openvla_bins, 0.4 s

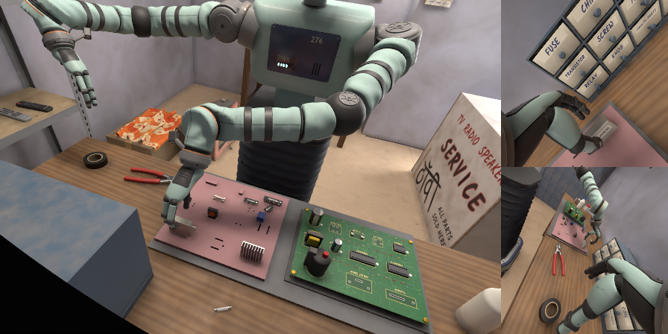R -433 -188 681, -11 77 63, 65 53 -54, 81, tips 13 -10 103, 18 89 104, 3 90 105. L -154 101 564, -10 78 62, 32 -56 76, 41, tips 13 -12 104, 20 -66 105, 5 -66 105. Camera 525, 11 -78 -62

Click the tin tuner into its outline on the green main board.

128 128 128 128 128 128 255 128 128 128 128 128 128 128 128 128 126 140 137 129 126 128 91 128 124 128 128 132 128 128 132 128
